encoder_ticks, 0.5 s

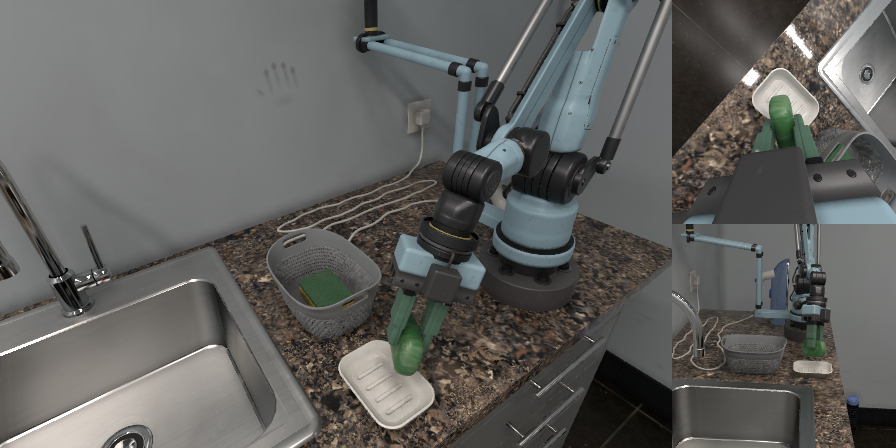R joints -9 -14 132 -4 68 -45, 303 33 86, 39 0 -92, 75 -57 32, 28. Camera 534 279 461, -42 -74 -52, -85 53 -7
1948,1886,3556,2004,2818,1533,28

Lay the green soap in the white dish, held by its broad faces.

1958,1987,3709,1984,2662,1173,0
